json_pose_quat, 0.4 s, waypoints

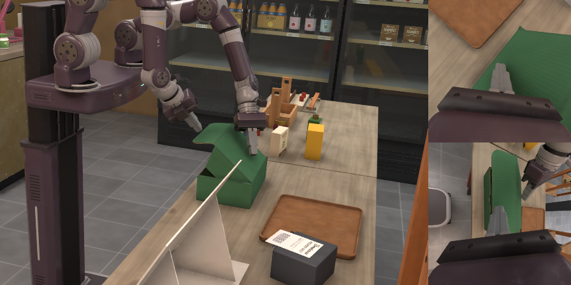R 392 -68 1030, 41 53 -74, 81 15 56, 0. L 557 5 949, 28 -50 -82, -87 -49 0, 0. Base. Camera 846 -1540 1510, -25 91 -32, 96 28 6
{"right": {"position": [0.392, -0.068, 1.030], "rotation": [0.014, 0.542, 0.759, 0.360], "gripper": 0.000}, "left": {"position": [0.557, 0.005, 0.949], "rotation": [0.150, 0.822, -0.485, 0.259], "gripper": 0.000}, "base": [0.000, 0.000, 0.000]}

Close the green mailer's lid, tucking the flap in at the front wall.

{"right": {"position": [0.375, -0.031, 1.025], "rotation": [0.004, 0.545, 0.756, 0.362]}, "left": {"position": [0.556, 0.006, 0.949], "rotation": [0.150, 0.822, -0.485, 0.258]}}
